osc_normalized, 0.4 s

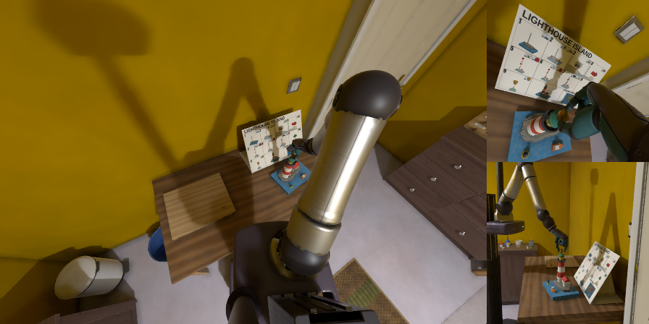R 525 -143 1049, 0 0 -100, 100 7 0, 11, tips 16 28 125, 15 64 126, 7 45 69, -10 42 62, -21 40 56. Base. Camera 14 149 1752, 56 -3 -83, -5 -100 0

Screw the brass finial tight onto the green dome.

[0.000, 0.000, 0.000, 0.000, 0.000, 0.000, 0.69, -0.072, -0.005, 0.000, 0.064, 0.004, -0.001, 0.000, 0.000, 0.000, 0.000, 0.000, 0.000, 0.000, 0.000, 0.000, 0.000, 0.000, 0.000]
